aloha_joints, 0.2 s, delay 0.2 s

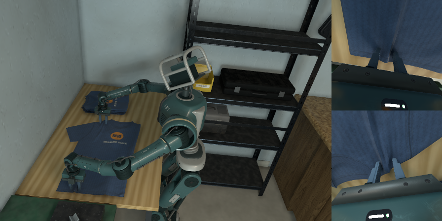R joints 68 38 -82 59 -102 76 -68, 565 -317 814, 0 0 -100, 100 -1 0, 32. L joints 69 36 -84 58 78 -76 -67, 573 298 815, 1 0 -100, -100 1 -1, 34. Torso joints 417. Base. Camera 148 1272 2025, -2 -83 -55, -99 -4 9
[1.203, 0.620, -1.459, 1.011, 1.370, -1.320, -1.178, 0.31, 1.183, 0.664, -1.430, 1.031, -1.779, 1.330, -1.189, 0.29, 0.417, 0.000, 0.000, 0.000]

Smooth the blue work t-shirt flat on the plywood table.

[1.202, 0.642, -1.474, 1.053, 1.371, -1.317, -1.155, 0.21, 1.176, 0.684, -1.433, 1.072, -1.785, 1.328, -1.166, 0.21, 0.416, 0.000, 0.000, 0.000]
